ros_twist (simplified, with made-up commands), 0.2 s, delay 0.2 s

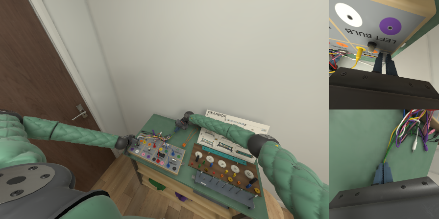R 811 181 20, -21 45 -87, -29 82 50, 3. L 584 455 45, 70 -4 -71, 6 100 0, 11. Camera 141 36 828, 73 28 -63, 36 -93 0

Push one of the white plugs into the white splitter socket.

right_twist: {linear: {x: -0.002, y: 0.000, z: 0.002}, angular: {x: 0.00, y: 0.00, z: 0.00}}
right_gripper: {position: 0.000}
left_twist: {linear: {x: -0.002, y: 0.000, z: 0.002}, angular: {x: 0.00, y: 0.00, z: 0.00}}
left_gripper: {position: 0.026}
